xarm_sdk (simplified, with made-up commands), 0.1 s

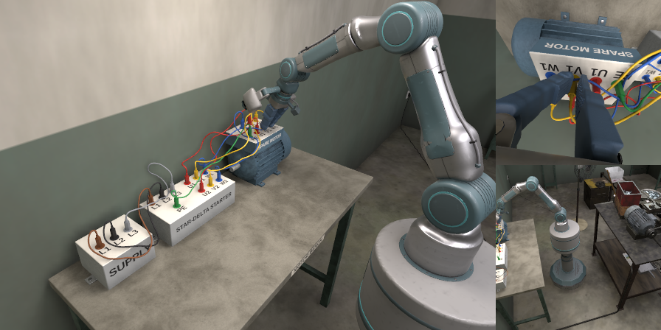R 694 60 223, 41 10 -91, -13 99 5, 11. Base. Camera -196 765 731, 70 -50 -52, -56 -83 4
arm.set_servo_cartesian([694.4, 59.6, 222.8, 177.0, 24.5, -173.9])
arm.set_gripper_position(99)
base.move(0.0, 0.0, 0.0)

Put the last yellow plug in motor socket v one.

arm.set_servo_cartesian([694.5, 59.6, 220.0, 176.7, 24.2, -174.0])
arm.set_gripper_position(52)
base.move(-0.1, -0.1, 0.0)
